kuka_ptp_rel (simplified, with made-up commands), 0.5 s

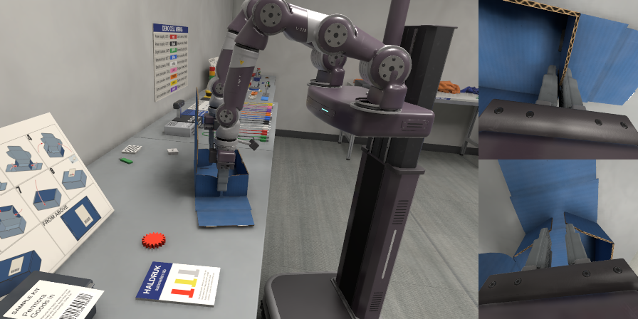R joints -6 55 10 98 -1 17 -84, 463 -146 78, 0 -1 -100, -100 -2 0, 26. L joints -11 65 0 102 -5 10 17, 460 113 45, 4 1 -100, -2 100 1, 10. Torso joints 800. Base. Camera 546 1007 478, -14 -92 -36, -99 12 6

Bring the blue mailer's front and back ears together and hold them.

R: PTP_REL {A1 0.00, A2 0.03, A3 -0.01, A4 -0.04, A5 -0.05, A6 0.03, A7 0.05}
R: GRIP(26.0)
L: PTP_REL {A1 0.22, A2 -0.11, A3 -0.31, A4 -0.69, A5 2.85, A6 2.39, A7 -2.99}
